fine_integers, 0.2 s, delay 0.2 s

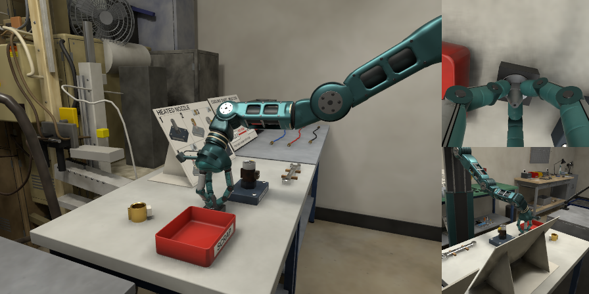R 571 269 38, -2 1 -100, 6 -100 -1, 14, tips 0 -16 152, 13 8 151, -13 7 151. Base. Camera 47 780 369, 68 -70 -24, -72 -70 0
57065,26854,3811,-31267,-915,237,1379,0,-1563,15157,1321,763,15102,-1274,735,15100,0,0,0

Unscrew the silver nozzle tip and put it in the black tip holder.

57041,26839,3813,-31267,-923,229,2355,0,-2163,15200,1900,1066,15152,-1795,1035,15135,7,1,-1
